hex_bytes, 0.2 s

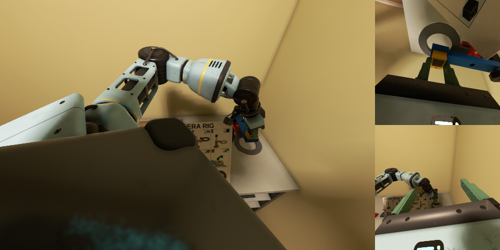R 297 28 33, -2 7 100, 98 -20 3, 110. L 271 379 358, 42 91 3, -7 0 100, 31. Base. Head 57 43. Camera 1400, 0 69 73, 100 0 0

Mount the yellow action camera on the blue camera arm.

8008008008008008000008107F8820800800800FFF800800800800800
